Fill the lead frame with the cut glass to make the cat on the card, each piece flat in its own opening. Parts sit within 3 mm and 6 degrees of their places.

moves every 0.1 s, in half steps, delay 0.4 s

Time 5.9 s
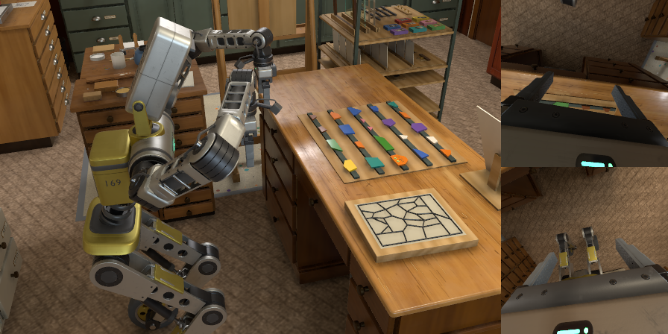C533 R490677543500600500514500401110e475636474 L503683646500600500486500599110e439640676

hold
R500496500 L500496500
R500484500e500484500 L500484500e500484500
R500470500e500468500 L500470500e500468500
R500458500e500458500 L500458500e500458500
R500450500e499456503 L500448500e501456497
R500452500e498458501 L500450500e501458497
R500458500e500460500 L500458500e500460500
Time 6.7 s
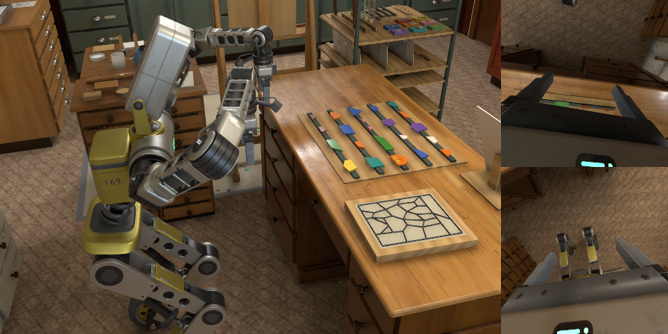C533 R490673543500600500514500401110e475632474 L503679646500600500486500599110e439637676

R500458500e500460500 L500460500e500460500
R500458500e500460500 L500460500e500460500
R500462500e500460500 L500462500e500460500
R500462500e500460500 L500462500e500460500
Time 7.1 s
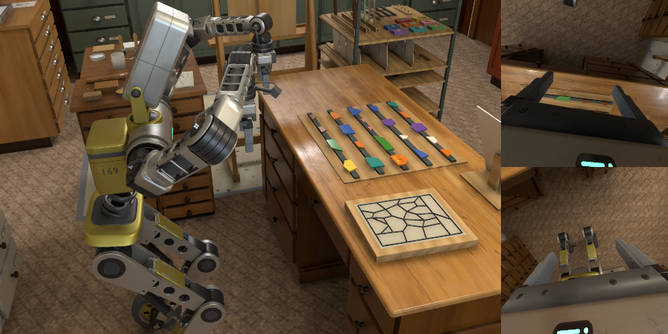C533 R490663543500600500514500401110e475623474 L503669646500600500486500599110e439627676

R500464500e502462499 L500464500e500460500
R500462500e502460499 L500462500e500460500
R500466500e502460499 L500466500e499462503
R500476500e501468497 L500476500e499470503
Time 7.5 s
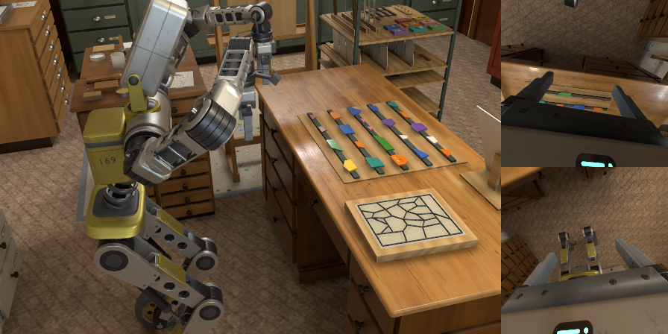C533 R490654543500600500514500401110e475614474 L503660646500600500486500599110e439619676

hold
hold
hold
hold
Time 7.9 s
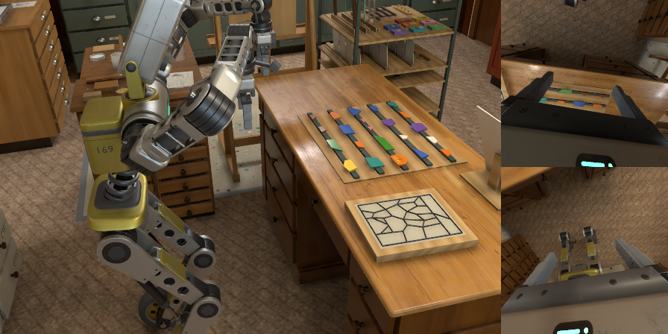C533 R490647543500600500514500401110e475606474 L503653646500600500486500599110e439611676

hold
B501500499
B503500494
B508500484
B514500474
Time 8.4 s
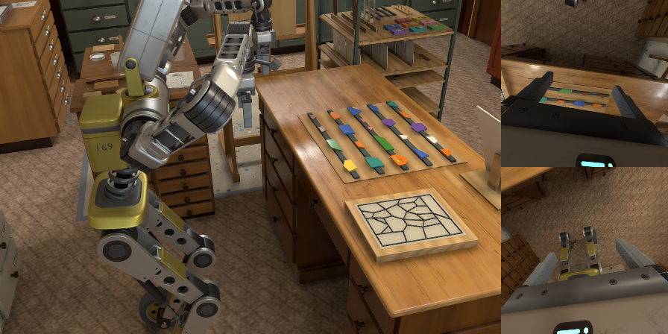C533 R490647543500600500514500401110e475606474 L503653646500600500486500599110e439610676

B519499464
L503502498 B524499455
R501500497 B528499447
B532498440
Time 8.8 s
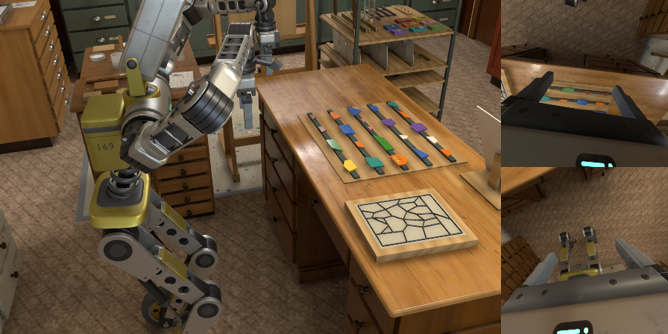C533 R492647540500600500510500401110e475606471 L510653642500600500490500600110e447610675

L502500499 B535498434
B538498428
B540497424
B542497422
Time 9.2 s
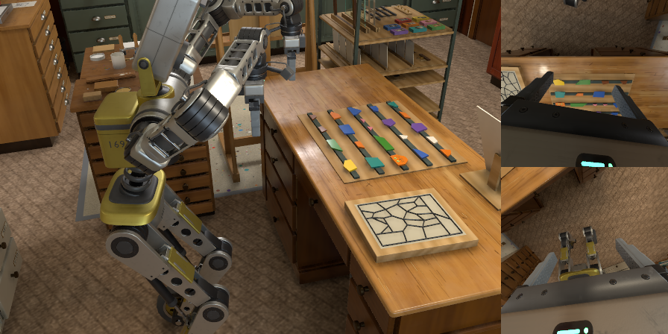C533 R499647528500600500495500400110e471606462 L533653626500600500506500600110e476610668

R499500498 B542497420
B542497420
B542496421
B541497423
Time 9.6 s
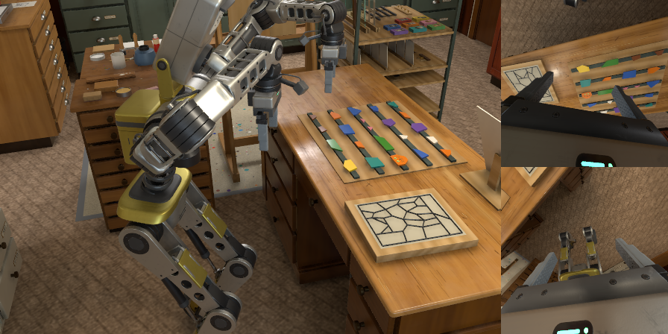C533 R507647508500600500472500404110e464606451 L562653596500600500528500596110e515610650

B539497426
B536498431
B533498437
B529498444
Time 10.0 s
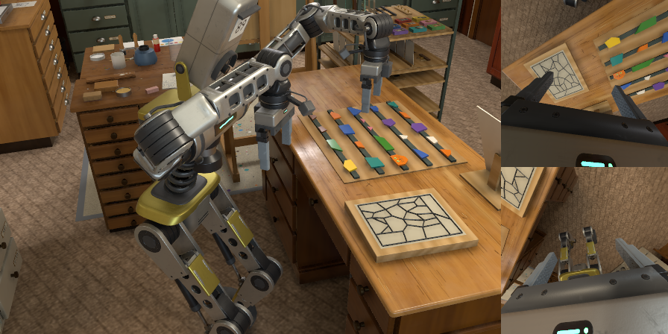C533 R509647486500600500450500413110e454606441 L584653559500600500550500586110e551610622

B525499452
B520500461
L499500503 B516500470
R501500502 B511500480
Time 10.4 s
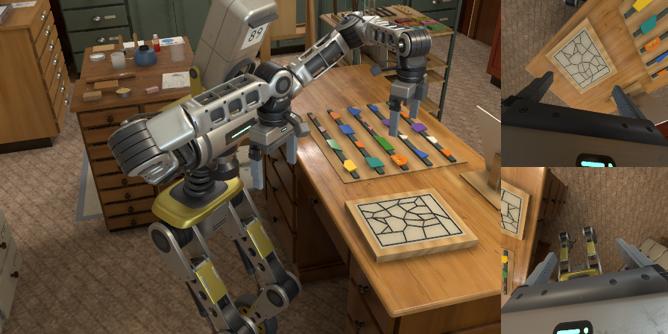C533 R507647469500600500434500425110e444606435 L594653525499600500566500575110e575610594

L499498503 B505500490
L500498504
hold
hold
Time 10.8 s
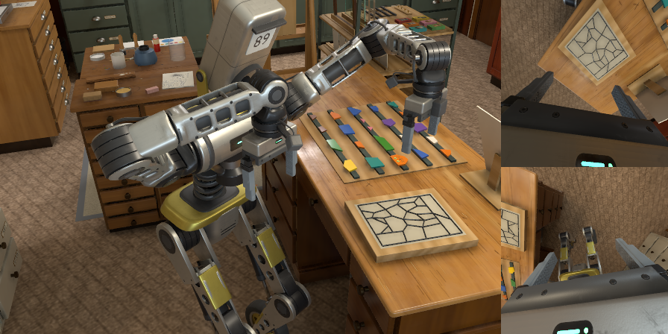C533 R505647460500600500427500431110e439606433 L597653508500600500573500568110e584610578

hold
hold
L498502501
L497508499500498504500
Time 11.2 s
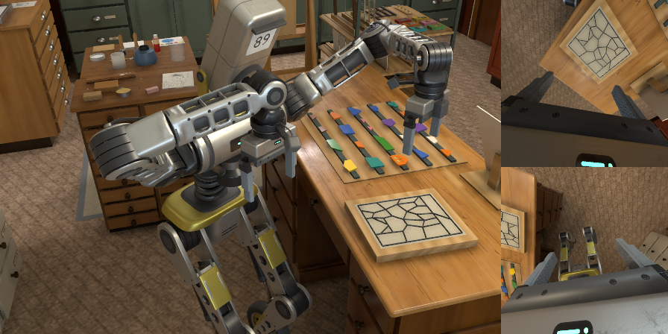C533 R504647460500600500427500432110e439606433 L597653508500600500573500568110e585610578

L493516500499494510500
L490522499498492513500
L487530501498488517500
L482536501499486522500
L478540501499482526500e518536511
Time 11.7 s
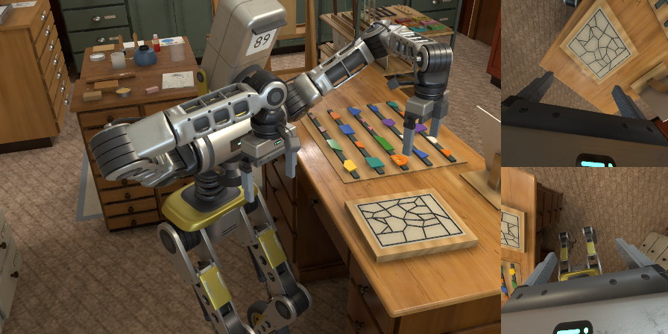C533 R504647460500600500427500432110e439606433 L596654508497600500572502569110e585611578

L473544502499478531500e519542512
L471548503499476535500e518544515
L468548505502472538500e516548519
L463548508504468542500e514552524
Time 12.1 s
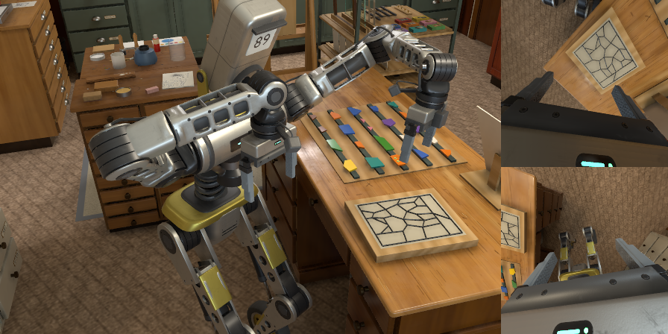C533 R504647460500600500427500432110e439606433 L593661508484599498565513575110e588617580

L462546510506464545500e512554528
L462542510509460548500e507554533
L461540513511456551500e503556537
L462536515515454554500e499558542
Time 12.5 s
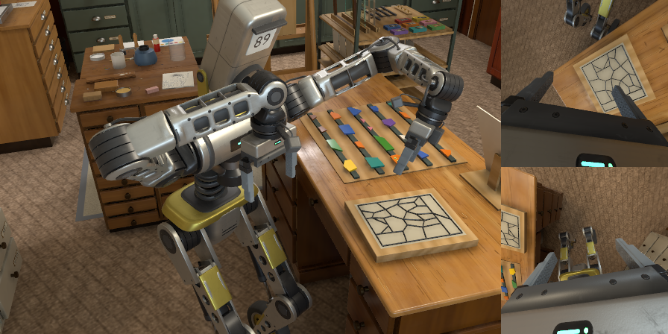C533 R504647460500600500427500432110e439606433 L586671509459591492543527586110e592627584

L466532517520450558500e494556545
L472528519525448559500e487550549
L480522521529446562500e481544555
L485520522531444565500e475538561
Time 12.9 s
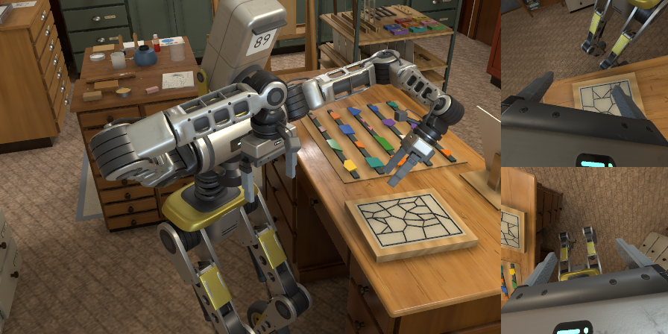C533 R504647460500600500427500432110e439606433 L578681511432571480503529596110e592639592

L494518526534444566500e467530559
L503518529539444567500e461522560
L512516532543442570500
L519518537544442572500
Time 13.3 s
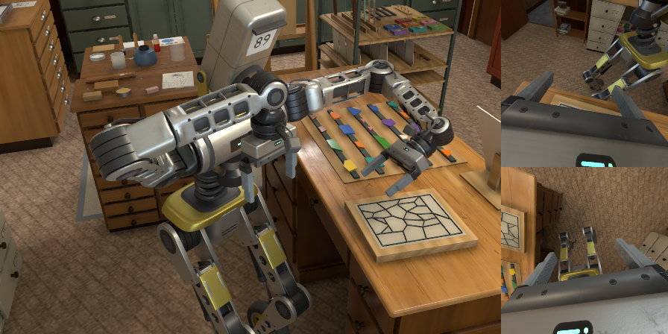C533 R505647460500600500427500432110e439606433 L572686515418541460457501590110e588649603

Re502500499 L528520544544442572500e449488560
L535522549544442572500e446474554
L543526558549438576500e444458551
L545524566546438575500e447448540
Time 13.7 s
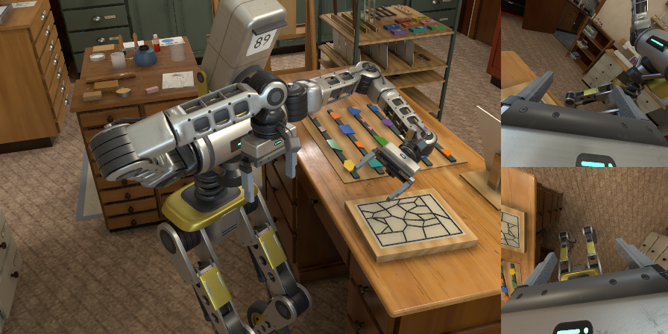C533 R505647460500600500427500432110e439606433 L574690522427515433437448558110e579653617

L545526569544440572500e451440531
L545526573543440570500e451436524
L544522581539440567500e458424511
L541522587537440564500e464418498
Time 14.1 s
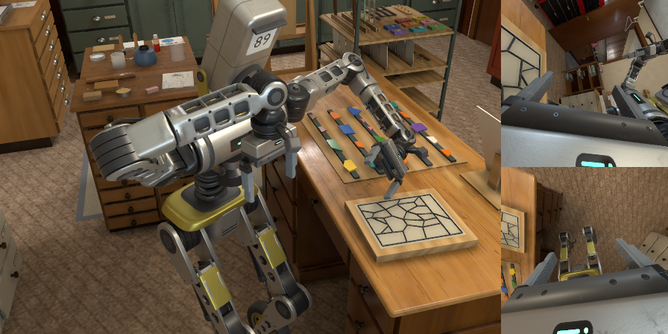C533 R504647460500600500427500432110e439606432 L582695533457508410463408509110e567644628

L540520588537440560500e468416489
L537514592535438556500e472416479
L533512597534436554500e476414467
L528512611535430552500e478412455
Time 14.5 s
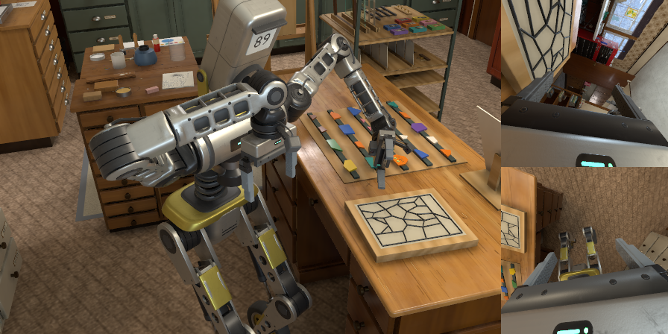C533 R504647460500600500427500432110e439606432 L591700551492524403519405475110e558628630

L514514640540424549500e480414445
L489514664542426545500e484420437
L463512660541440539500e498436437
L446510631538460533500e513456439
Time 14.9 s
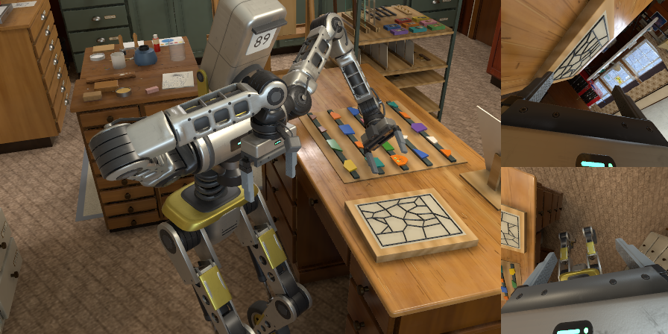C533 R504647460500600500427500432110e439606432 L599703572521551416569432475110e553610623

L440506600531476530500e525472444
L441500581527484526500e532482447
L443494570524488525500e532488451
L447490561523490524500e531494454
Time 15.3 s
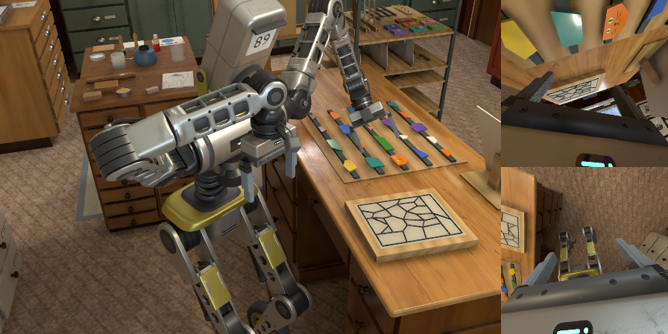C533 R504647460500600500427500432110e439606432 L594706605534581451592462501110e552596610

L452486556521490520500e529498455
L456482551520490518500e529500458
L462478545519490517500e526500462
L468478540517490513500e524502465
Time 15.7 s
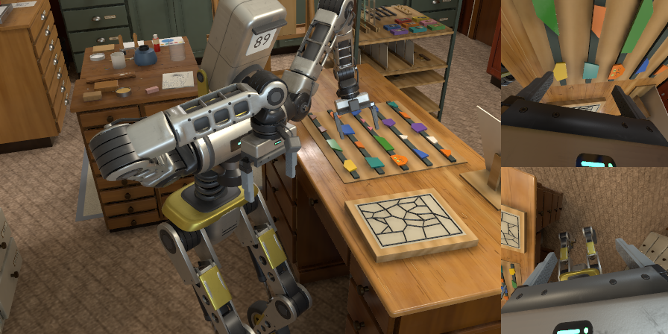C533 R504647460500600500427500432110e439606432 L582705622521594472598480507110e559593599

L471480533514492513500
L475480528513494511500
L479480524512496509500
L483484519509496508500e516506479
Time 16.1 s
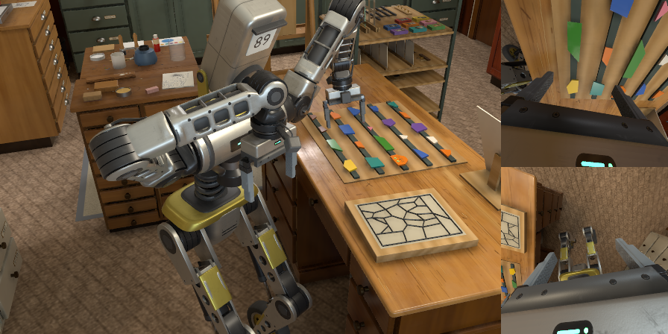C533 R504647460500600500427500432110e439606432 L572701632510599487599492513110e564593591

L487488514506496506500e516506484
L492492509505496504500
L496496505
L498498501
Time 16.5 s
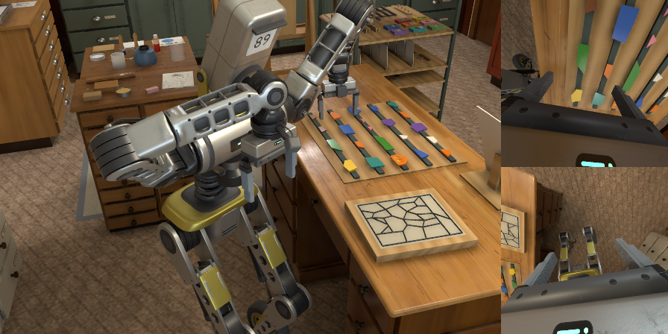C533 R504647460500600500427500432110e439606432 L567697638503600497599498517110e567593586

hold
hold
hold
hold
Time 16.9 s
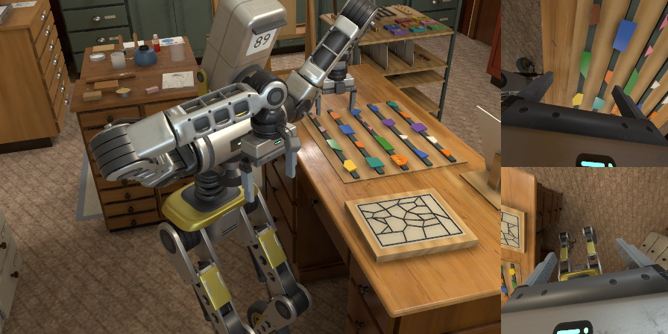C533 R504647460500600500427500432110e439606432 L566695640500600500598500519110e569594584

hold
L500530500500500500460
L502562499500498500460
L502592499500496500460
L502602499500496500470
L501584497
L502556499502498499500
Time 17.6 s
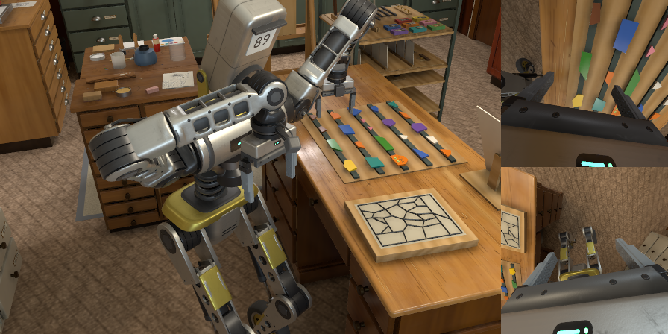C533 R504647460500600500427500432110e439606432 L566702640500600500598500520077e569596589

L502526499
L501508497
hold
hold
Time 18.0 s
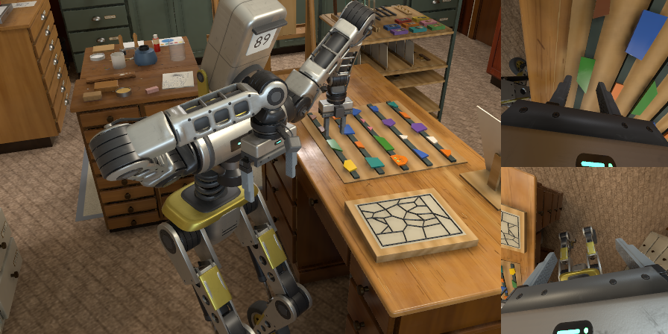C533 R505647460500600500427500432110e439606432 L566719640500600500598500522047e571604601

hold
L498516501
L498530501
L498534501
L500528500
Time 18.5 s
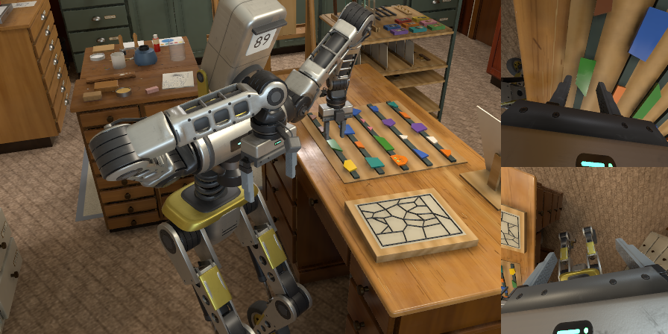C533 R504647460500600500427500432110e439606432 L566720639500600500598500522047e570604602

L500518500
hold
hold
L500500500500500500480
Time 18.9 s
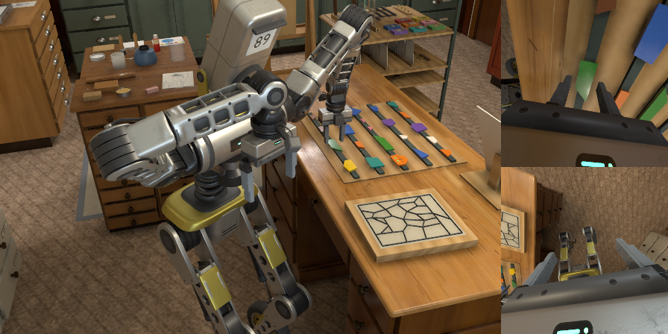C533 R505647460500600500427500432110e439606432 L566726639500600500598500522047e570608606

hold
hold
hold
hold
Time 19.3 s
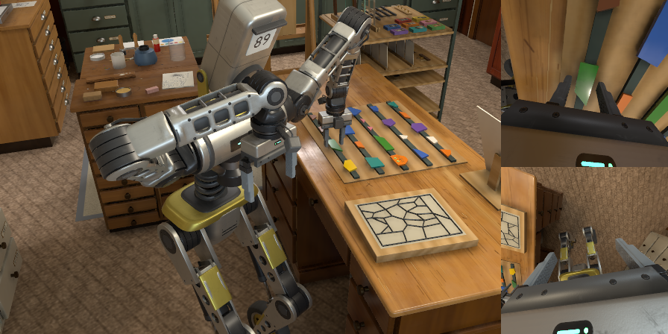C533 R504647460500600500427500432110e439606432 L566728639500600500598500522047e570608607

L500500500500500500496
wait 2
L500472500
L503444498500504500500
L522432494500516500500
L545432490498532501500e512470433
L569432483498552501500
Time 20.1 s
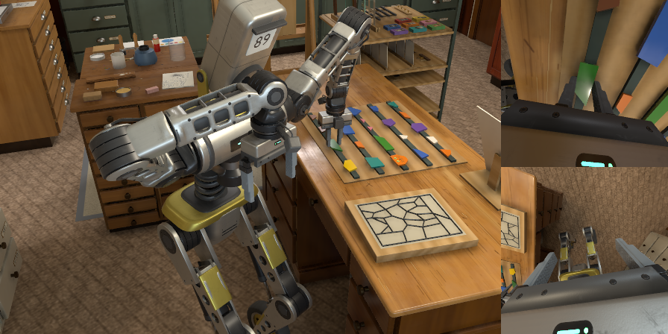C533 R505647460500600500427500432110e439606432 L566727639500600500598500522030e570607606

L589432474500566500500
L602440464500572500500
L602452457500570500500
L572472461500554500500e490486483
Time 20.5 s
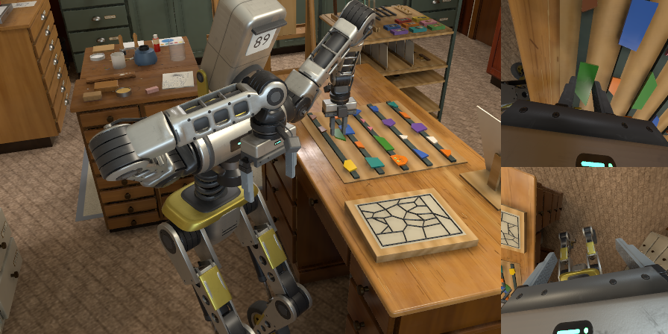C533 R504647460500600500427500432110e439606432 L573713638500600500600500505030e572600592

L538488466498534501500e459474533
L525496472499524498500e439472566
L526496473500522496500e449482555
L523496473499522498500e471492530
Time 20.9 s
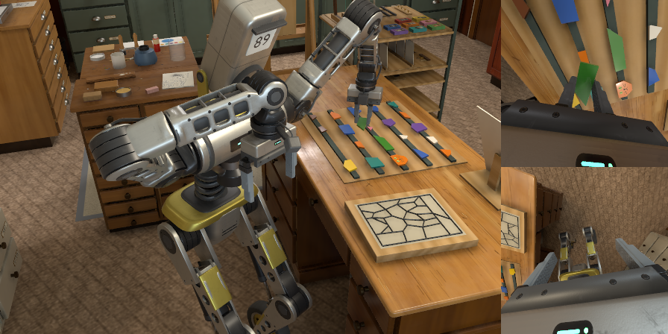C533 R505647460500600500427500432110e439606432 L594701630499600501589501454030e571596582

L522494471500524500500e487496514
L532496451500538500500e496498505
L546498420500558500500e505500493
L549500397500570500500e512504484
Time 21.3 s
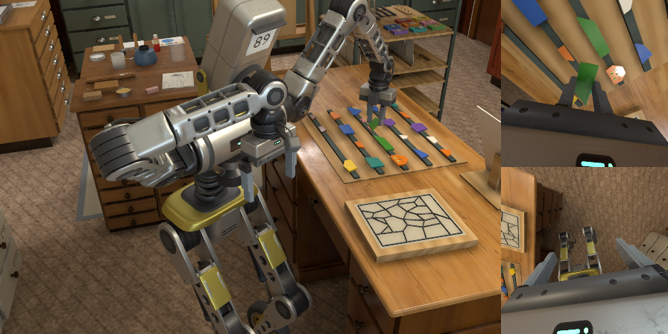C533 R504647460500600500427500432110e439606432 L599700624500600500579500438030e561591593

L545502391500574500500e510506497
L538502386498574501500e507512519
L532500384498574501500e510522533
L528500384499574498500e518532538
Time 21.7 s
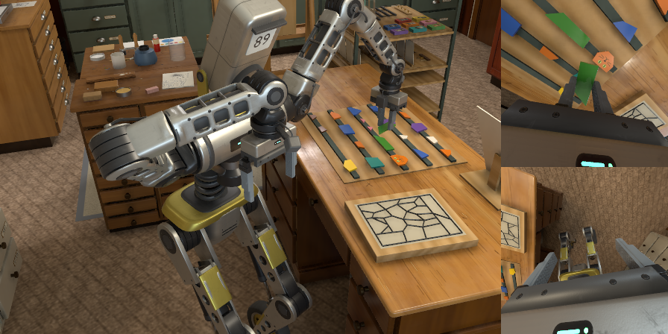C533 R504647460500600500427500432110e439606432 L608699610500600500553500415030e562591591

L525500384499574498500e529542534
L522498383499574498500e542540508
L522500383500574500500
L522500383498574501500
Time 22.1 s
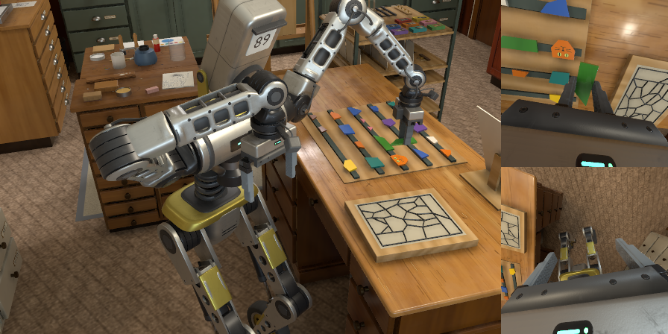C533 R504647460500600500427500432110e439606432 L616699585499600500499500400030e565596596

L521500381498574501500
L521500381497574499500
L521500381497574499500
L521500388498566501500
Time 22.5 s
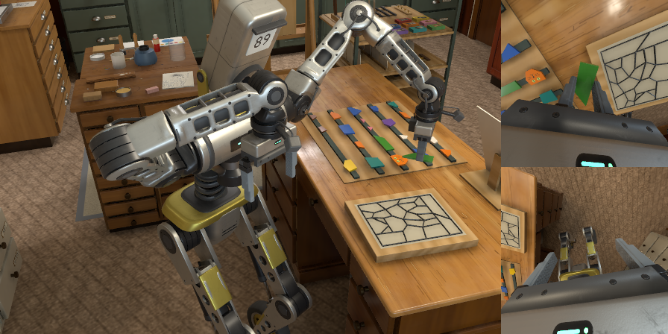C533 R504647460500600500427500432110e439606432 L621699560500600501446501416030e575604594

L518502399500554500500e533532433
L515502422499538498500
L509500448497524499500
L504498470498512501500
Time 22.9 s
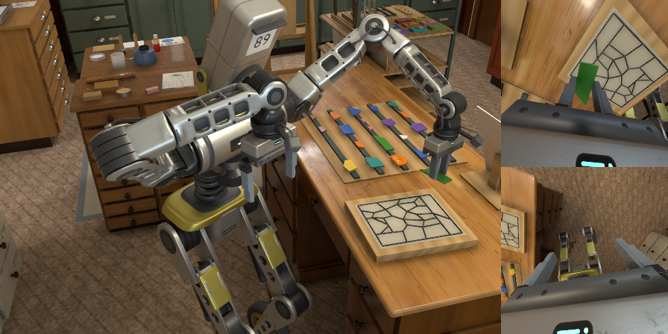C533 R504647460500600500427500432110e439606432 L626699535500600500410500457030e584610580

L502500487
hold
hold
hold
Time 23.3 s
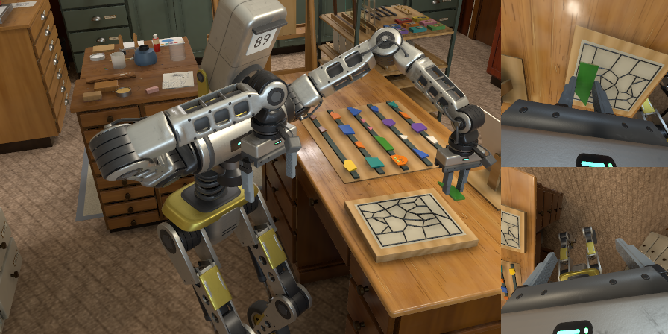C533 R505647460500600500427500432110e439606432 L629699520500600500402500481030e588614571

hold
L500508500
L501550497
L501594495
L501602495
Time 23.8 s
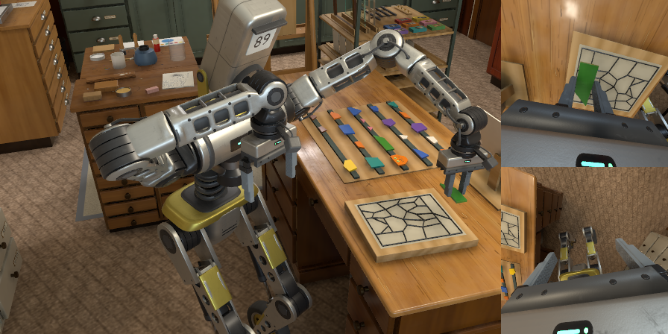C533 R504647460500600500427500432110e439606432 L629699519500600500402500481030e588614570

L501582495
L500546496
hold
hold
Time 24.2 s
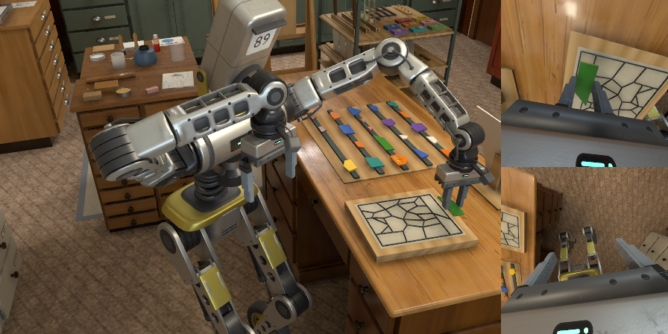C533 R505647460500600500427500432110e439606432 L629715518499600501402499481030e591621566

hold
hold
hold
hold
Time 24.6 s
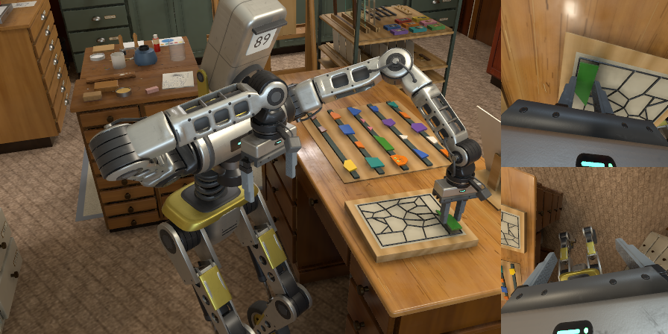C533 R504647460500600500427500432110e439606432 L629721518500600500402500481030e592624564

L500506500
L500512500
L500516500
L500514500
hold
L500502500500502500510
L500502500500502500505
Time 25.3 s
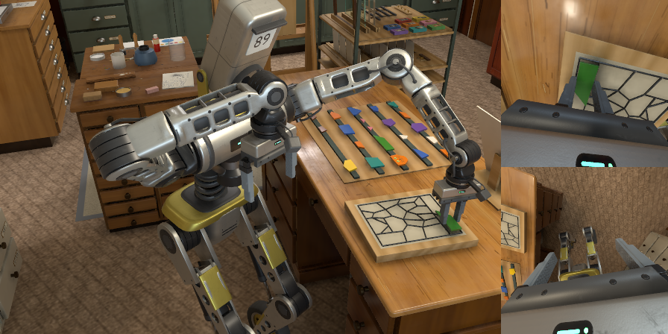C533 R505647460500600500427500432110e439606432 L629723518500600500402500481030e593626563

L500502500500500500500
hold
hold
hold
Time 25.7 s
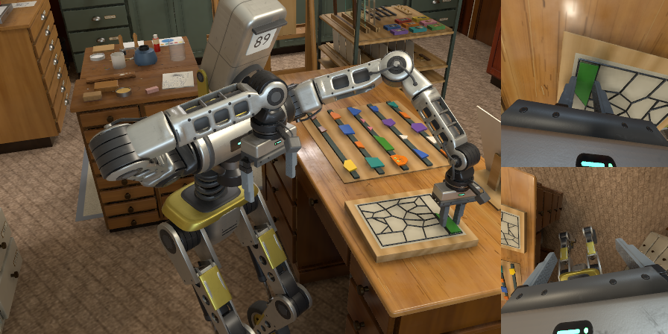C533 R504647460500600500427500432110e439606432 L629724518500600500402500482040e593626563

hold
hold
hold
hold
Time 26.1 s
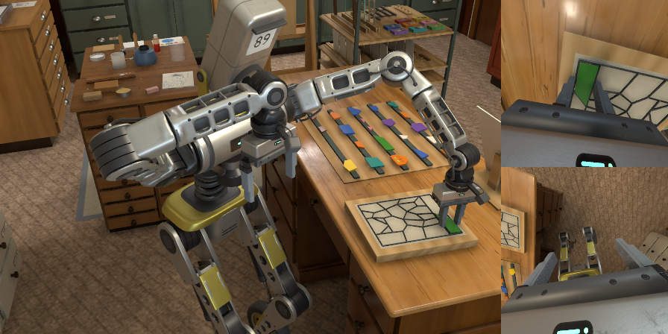C533 R504647460500600500427500432110e439606432 L629724518500600500402500482035e593626563

L500486500
L500474504500498500500
L498470524500486500500
L495476551500470500540
L493482580500450500540
L492486602500436500538
L491492616500432500500
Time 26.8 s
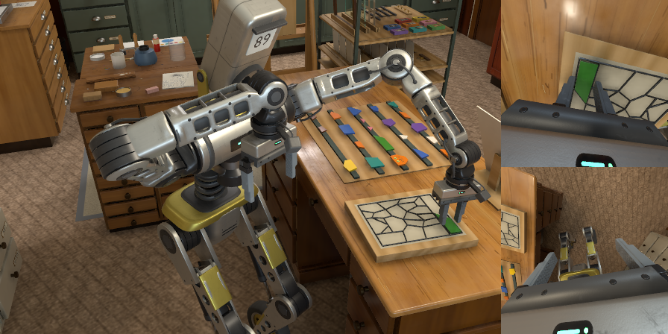C533 R504647460500600500427500432110e439606432 L629721519500600500402500480035e592623565

L492498625500432500500
L496500629501430502500
L502500631501430502500
L505500631503430501500
